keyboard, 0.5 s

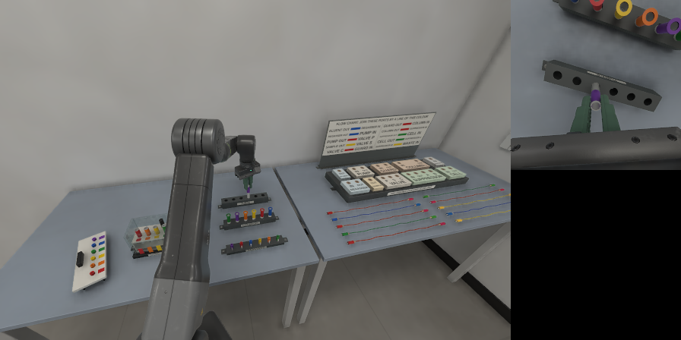R -35 585 721, 0 100 0, -82 0 -57, 13. Base. Camera 691, 0 56 83, 100 0 0

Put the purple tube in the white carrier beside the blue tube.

> a32 r83 s30 x4
